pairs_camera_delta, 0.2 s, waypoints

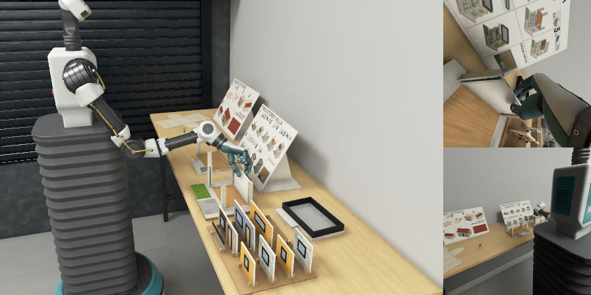R 82 104 1528, 21 96 -18, 96 -18 21, 12, tips 14 34 125, 23 60 125, 6 62 125, -10 43 56, -22 41 51. Base. Camera 788, 0 -92 -38

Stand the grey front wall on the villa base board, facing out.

position x=+0 y=-8 z=-4 rotation rx=+0.0 ry=-0.2 rz=+0.4 grip=+15 thumb thumb_x=+1 thumb_y=-9 thumb_z=+0 index index_x=+0 index_y=+7 index_z=+0 middle middle_x=+0 middle_y=+6 middle_z=-1 ring ring_x=+0 ring_y=-1 ring_z=+5 little little_x=+0 little_y=-2 little_z=+5 | base forward=+0 left=+0 turn_left=+0.0
